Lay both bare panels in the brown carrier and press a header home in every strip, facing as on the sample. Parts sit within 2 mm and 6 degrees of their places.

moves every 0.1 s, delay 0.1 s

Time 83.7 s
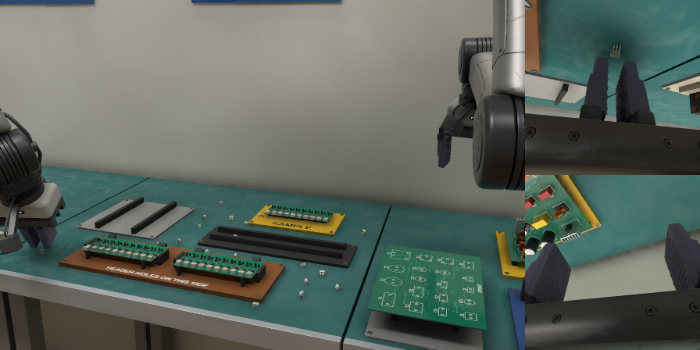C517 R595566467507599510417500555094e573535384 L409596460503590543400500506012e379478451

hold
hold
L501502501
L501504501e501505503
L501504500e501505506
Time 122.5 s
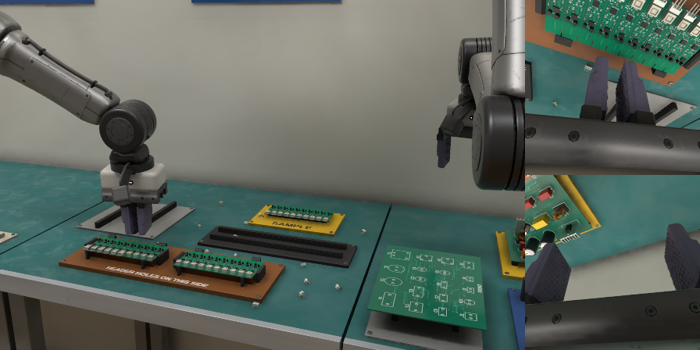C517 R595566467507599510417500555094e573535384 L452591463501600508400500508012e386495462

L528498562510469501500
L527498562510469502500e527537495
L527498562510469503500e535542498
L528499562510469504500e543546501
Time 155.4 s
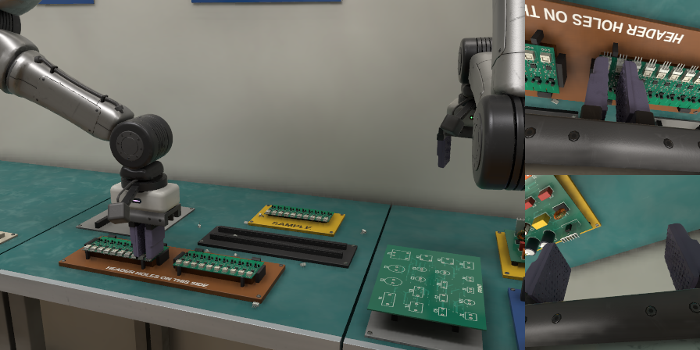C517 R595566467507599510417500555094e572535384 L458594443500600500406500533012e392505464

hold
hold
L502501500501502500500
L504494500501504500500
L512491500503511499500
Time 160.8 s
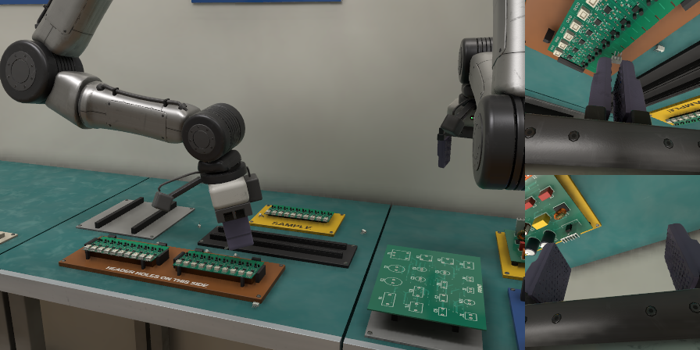C517 R595566467507599510417500555094e573535384 L493589440518598504476501597007e411525469

L466502499495455508500e481483478
L468502499495456506500e482482483
L473504499495463504500
L479505499495472503500
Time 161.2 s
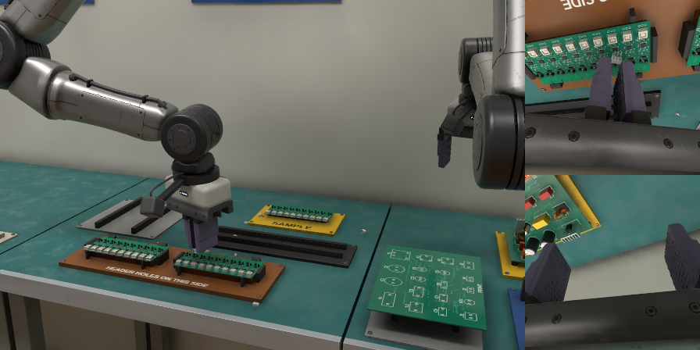C517 R595566467507599510417500555094e573535384 L479590440504600505420500560007e402518459

L487506500497482502500
L494507500499490501500
L498506499
L500504499
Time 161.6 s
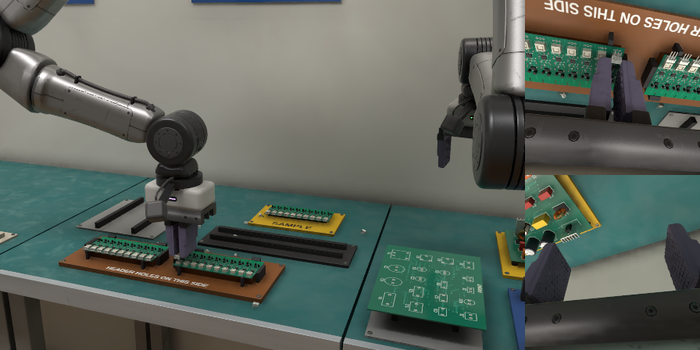C517 R595566467507599510417500555094e572535384 L472592440500600500406500534007e399514457

L500502500
hold
hold
L500501500
hold
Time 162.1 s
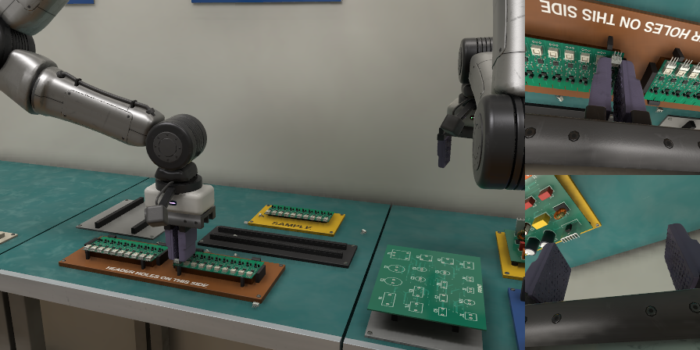C517 R595566467507599510417500555094e572535384 L472594439500600500406500533007e399514457

L500501500
L500500500499500500505
hold
L500500500
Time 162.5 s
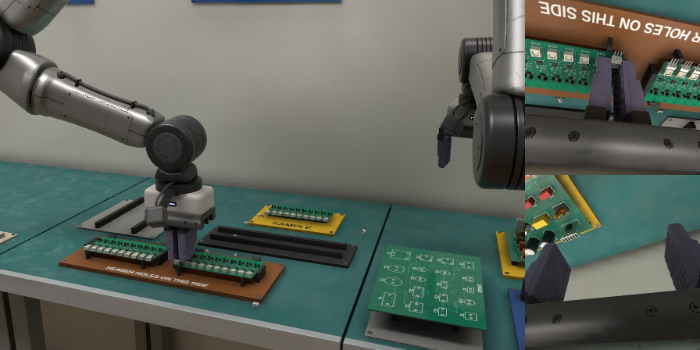C517 R595566467507599510417500555094e572535384 L472594439500600500406500533007e400514457

hold
hold
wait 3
L500499500
L501497499
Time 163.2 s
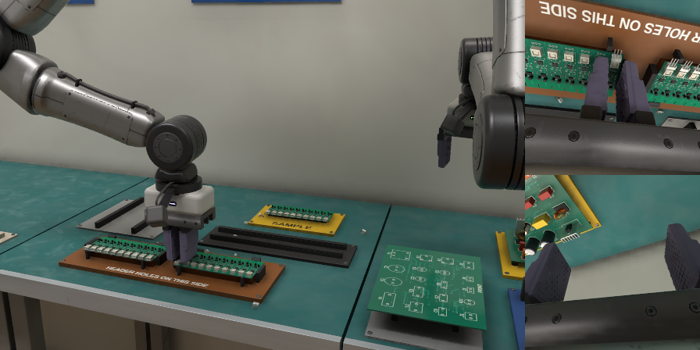C517 R595566467507599510417500555094e572535384 L472594439500600500406500533012e399514457

L503498497501500500500
L505500495
L505502496
L502504498
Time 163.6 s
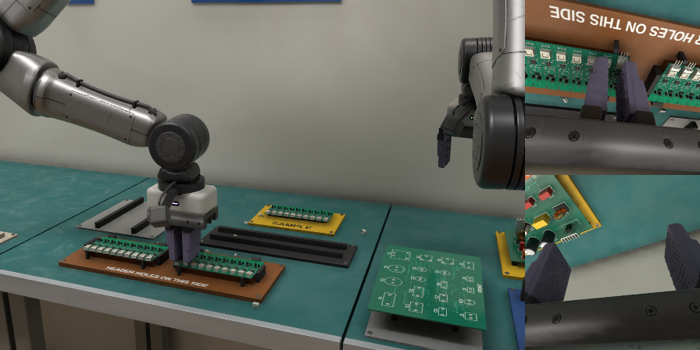C517 R595566467507599510417500555094e572535384 L474594438500600500406500533012e400515455

L500507500
L499508500
L499509501
hold
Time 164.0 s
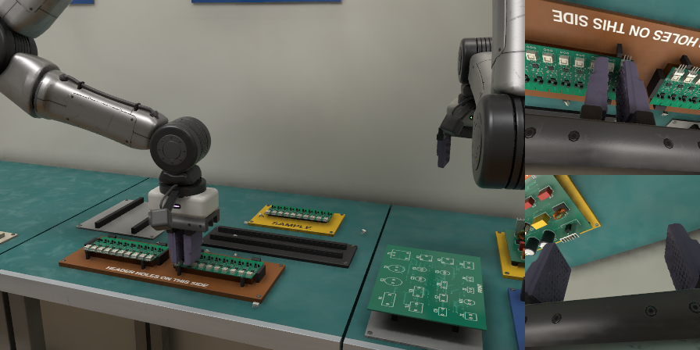C517 R595566467507599510417500555094e572535384 L474594438500600500406500533012e401516455

hold
L501501501501501500500
L504494503
L513490507502502499500
L523491513504505498500e511511504
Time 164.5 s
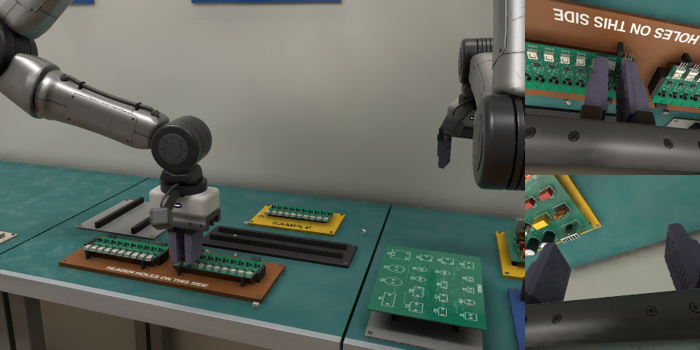C517 R595566467507599510417500555094e573535384 L474594438500600500406500534012e401516455

L538494521506508497500e522521506
L550497528507510497500e532528506
L557498531508510496500e538531508
L559498531508511495500e541529511
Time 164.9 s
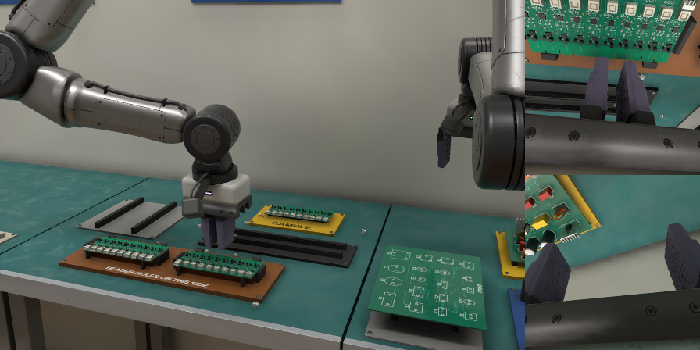C517 R595566467507599510417500555094e572535384 L490591447504600508410500544012e410524457

L558498532508512495500e542526514
L558499532508511495500e543523517
L559498532508511494500e544521520
L559498532507511494500e543517522
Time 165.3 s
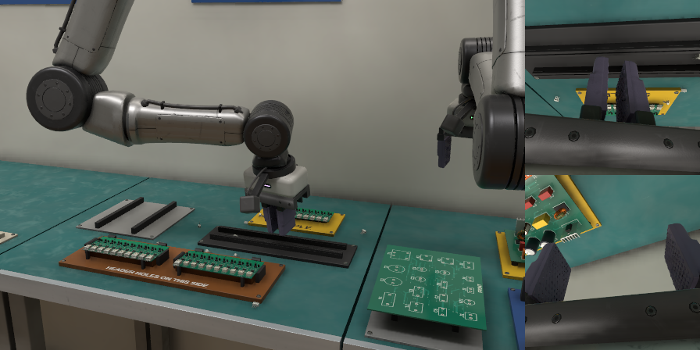C517 R595566467507599510417500555094e572535384 L515590461514597519419500558012e428536463

L558498532507512494500e543513523
L557499532507512493500e541509524
L552504528506510493500e537506522
L543509524504508494500e532504518
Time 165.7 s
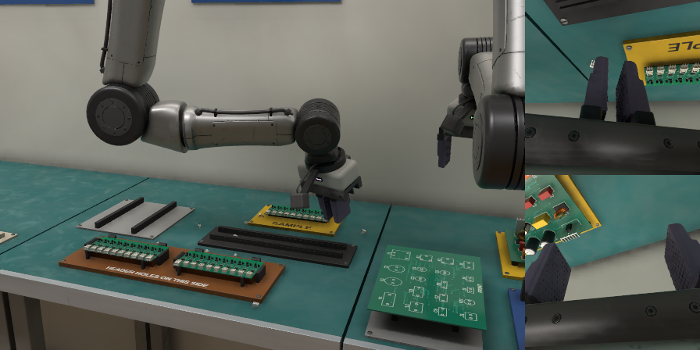C517 R595565467508599510417501555094e572535384 L541589475527593526430500572012e447542473

L526513515502505496500e520502511
L511514507501502498500
L502511501
L500507499500500500500
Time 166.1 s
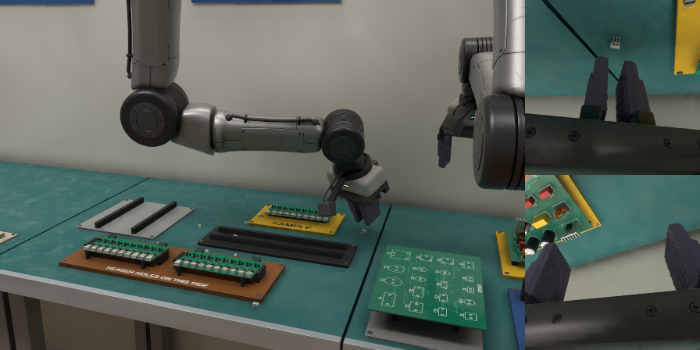C517 R595565467507599510417500555094e572535384 L554594482534590527436501577012e457543478

L500504500
hold
hold
hold
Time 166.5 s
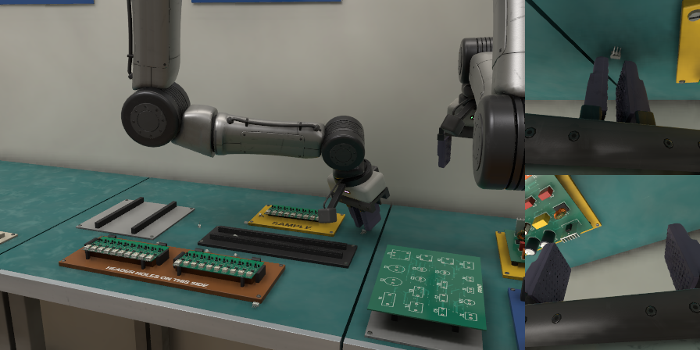C517 R595566467507599510417500555094e572535384 L554596482534590527436501577012e457543478

L500502500
L500504499500501501500
L500504499
L501503500
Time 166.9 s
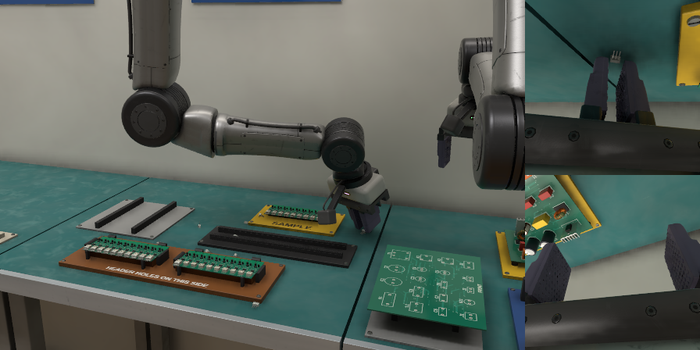C517 R595566467507599510417500555094e572535384 L554597482534590527437500578012e458543478

hold
hold
L499500500500500500497
hold
hold
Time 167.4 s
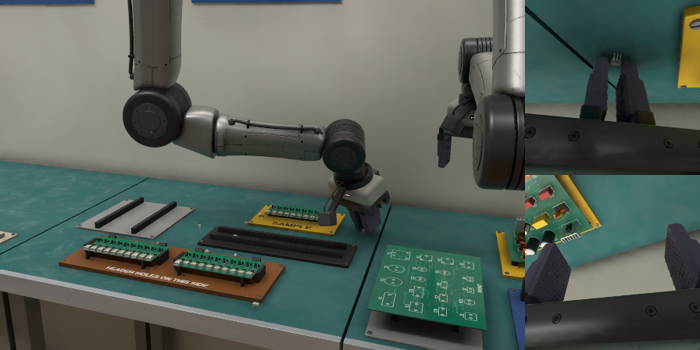C517 R595566467507599510417500555094e572535384 L554598482534590527437500578012e458543478

hold
hold
L500500500500500500497
hold
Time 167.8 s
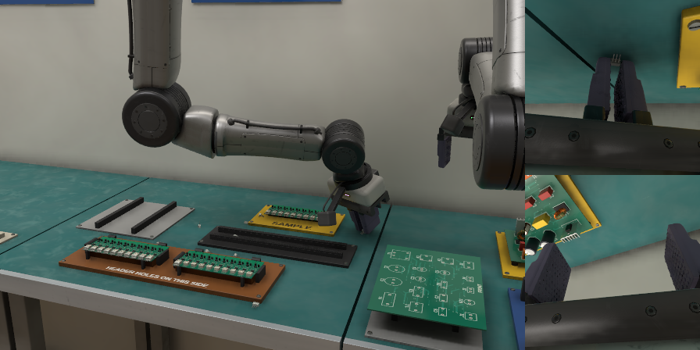C517 R595566467507599510417500555094e572535384 L554598482534590527437500578009e458543478

hold
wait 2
L500497500
L500493500
L497488499
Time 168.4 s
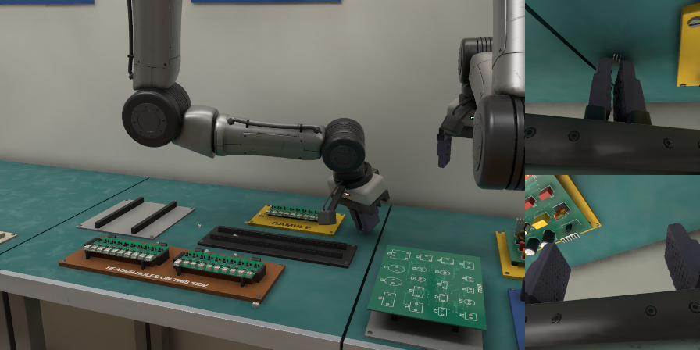C517 R595566467507599510417500555094e572535384 L554597482534590527437500578007e458543478

L493483496500499501500
L479482488498496503500
L464484479496492504500e473497487
L451491472495490506500
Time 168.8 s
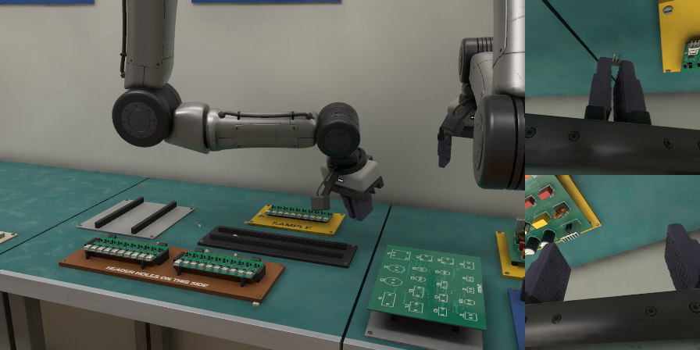C517 R595565467507599510417500555094e572535384 L548590478530592526434500575007e454543476

L445498470494489506500
L444501469493489506500
L444501468493489506500e458486479
L444501468493489506500e459483482
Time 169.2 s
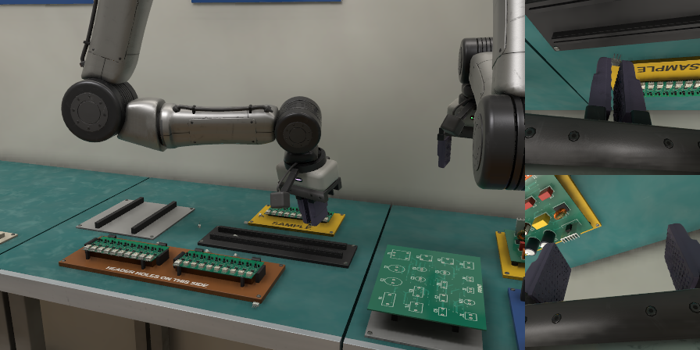C517 R595566467507599510417500555094e573535384 L524589465518596521423501563007e437539467

L444502469492489506500e459480482
L443502469492489506500e459476483
L444501469492489505500e459473486
L444502469492489504500e461471490
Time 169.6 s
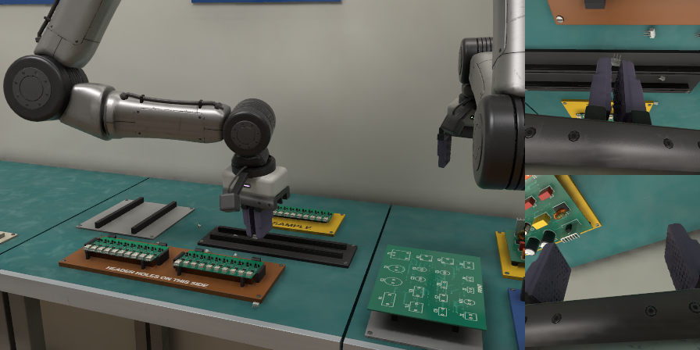C517 R595566467507599510417500555094e573535384 L503589453508599513414500551007e419531459

L447502470492489504500e464471493
L456504475494491503500e472475496
L468506482495493502500
L482508490
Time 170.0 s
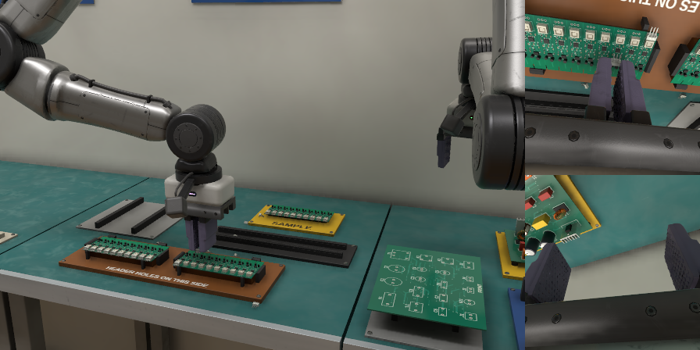C517 R595566467507599510417500555094e573535384 L479590439501600502407500536007e404519456

L492508496498499501500
L498507499
L500505500
hold
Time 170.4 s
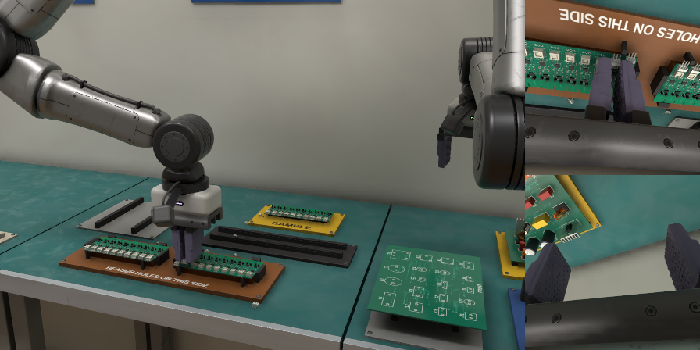C517 R595566467507599510417500555094e573535384 L475594438500600500406500534007e401516455

hold
hold
L500501500
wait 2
L500500501500499500505
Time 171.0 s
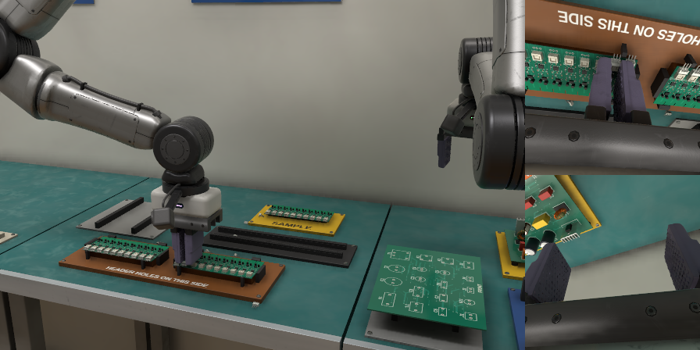C517 R595566467507599510417500555094e572535384 L475594437500600500406500534007e402516455

hold
hold
hold
hold
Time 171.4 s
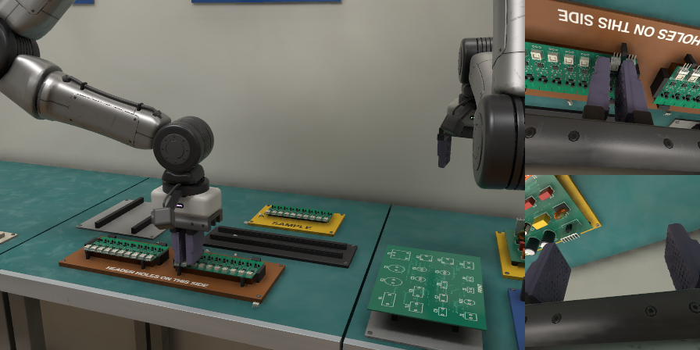C517 R595566467507599510417500555094e572535384 L475594438500600500406500533012e402516455

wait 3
L500499500
L499498500
L496498500501501500500
L493499501
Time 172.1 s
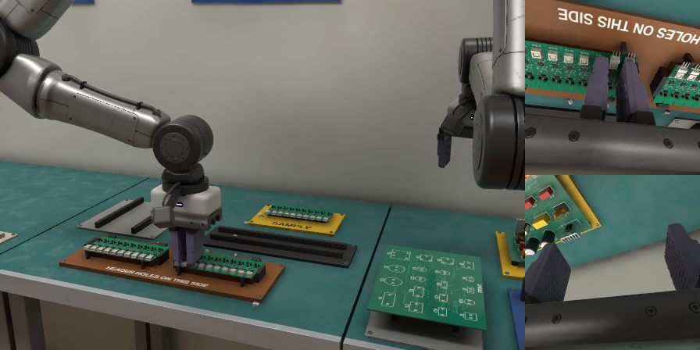C517 R595566467507599510417500555094e572535384 L475594438500600500406500533012e401516455

L495501501
L498504501
L500507500
L500508500
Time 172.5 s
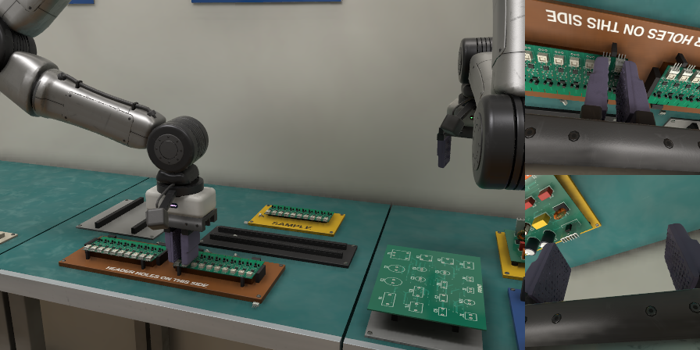C517 R595566467507599510417500555094e572535384 L473594438500600500406500534012e400515456

L500508500
hold
hold
L501501502501499500500
L502494504502496500503
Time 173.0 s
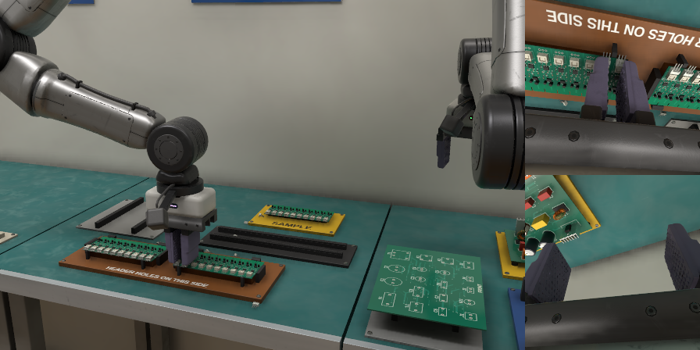C517 R595566467507599510417500555094e572535384 L473594438501600500406501534012e400515456

L505490512503489500500
L508491520505482499500
L515494533508470499500e507506492
L520496543510461500500e514513488
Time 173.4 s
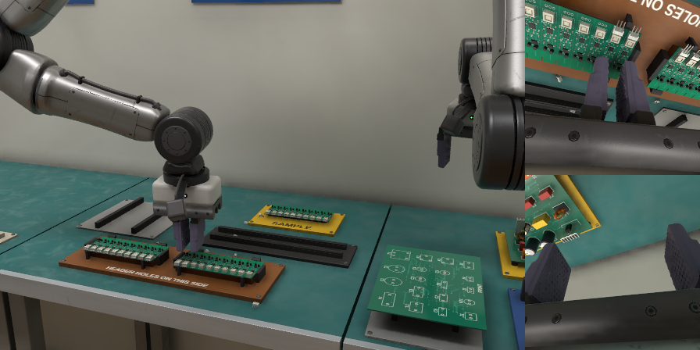C517 R595566467507599510417500555094e573535384 L476591445501600506401500514015e400515454

L522497549511456501500e523519482
L522498550511455503500e532524479
L522498549510455505500e543529480
L522498550510454507500e553532483
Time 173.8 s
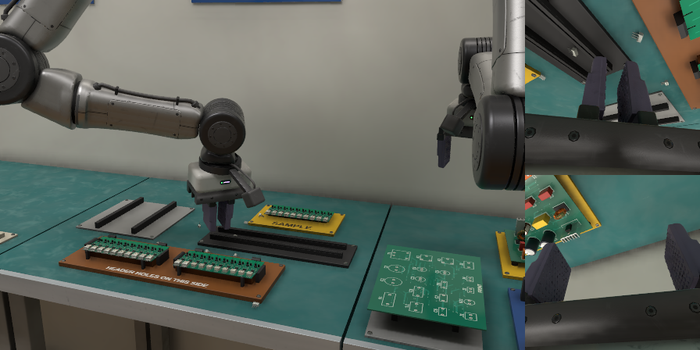C517 R595566467507599510417500555094e573535384 L485590466489598519414500450015e409522447

L522498551509454509500e562534489
L522499549507455510500e569533498
L521502545504459510500e568528506
L518505539503465508500e561520512
